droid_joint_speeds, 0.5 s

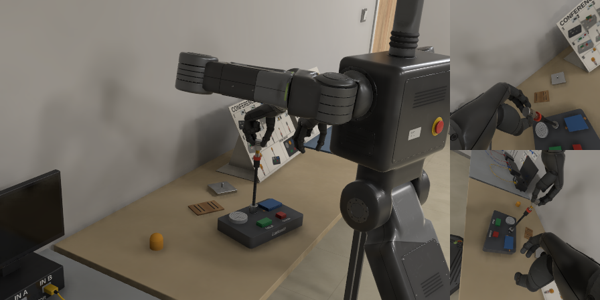R joints 86 56 -104 132 -114 43 -164, 320 -100 223, 0 0 -100, 39 92 0, 40, tips 15 19 124, 24 74 125, 6 74 126, -10 40 66, -21 39 59. L joints 95 32 -103 137 52 -101 122, 349 104 276, 3 0 -100, -96 -29 -3, 13, tips 15 -32 124, 24 -61 125, 6 -59 126, -10 -43 56, -22 -42 51. Torso joints 372. Base. Camera -694 1148 799, 70 -62 -35, -65 -76 5

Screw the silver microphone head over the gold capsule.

[0.00, 0.00, 0.00, 0.00, 0.00, 0.00, 0.00, 0.58, 0.000, 0.000, 0.000, 0.000, 0.000, 0.000, 0.000, 0.000, 0.000, 0.000, 0.000, 0.000, 0.000, 0.000, 0.000, -0.07, -0.01, -0.07, -0.02, -0.11, 0.02, 0.03, 1.00, 0.000, 0.000, 0.000, 0.000, 0.000, 0.000, 0.000, 0.000, 0.000, 0.000, 0.000, 0.000, 0.000, 0.000, 0.000, 0.000, 0.000, 0.000, 0.000]
